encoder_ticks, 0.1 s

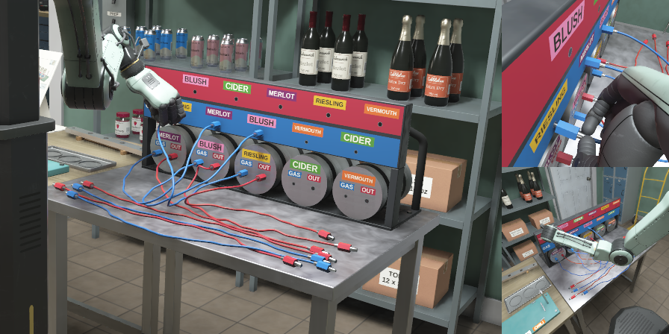R joints -35 27 80 -39 -103 126, 655 221 159, 46 12 -88, -1 -99 -14, 0, tips 22 45 127, 25 66 130, 8 52 85, -13 49 75. Torso joints 758. Base. Camera -860 -985 558, 82 51 -25, 54 -84 7
1653,2352,2961,1605,877,3480,0,22,45,127,25,66,130,8,52,85,-13,49,75,758,0,0,2048

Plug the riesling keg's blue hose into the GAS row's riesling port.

1660,2371,2932,1608,890,3481,0,22,45,129,24,69,131,8,52,89,-13,49,80,758,0,0,2048
